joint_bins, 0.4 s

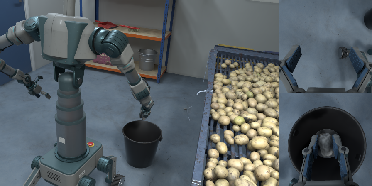R joints 37 15 -44 36 -117 23 -38, 585 -194 398, 50 30 -82, 51 -86 0, 29. L joints -40 58 -2 100 -118 12 2, 272 456 506, 55 -18 -82, -3 -98 19, 96. Torso joints 239. Base. Camera -922 -781 1363, 83 35 -43, 42 -90 7

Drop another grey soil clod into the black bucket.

129 127 128 127 129 128 127 159 128 128 128 128 128 128 128 255 128 128 128 128
